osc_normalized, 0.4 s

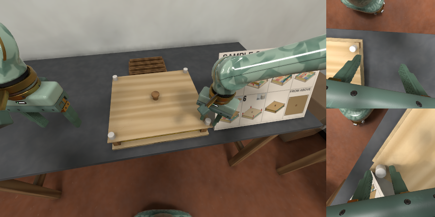R 443 -167 93, 0 0 -100, 54 84 0, 36. L 359 271 207, 0 -1 -100, 1 100 -1, 80. Base. Head 0 52. Camera 161 0 517, 62 0 -79, 0 -100 0

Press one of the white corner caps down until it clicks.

[-0.002, 0.000, -0.026, -0.003, 0.002, 0.005, 0.35, 0.000, 0.000, 0.000, 0.000, 0.000, 0.000, -0.45, 0.000, 0.000, 0.000, 0.000, 0.000]
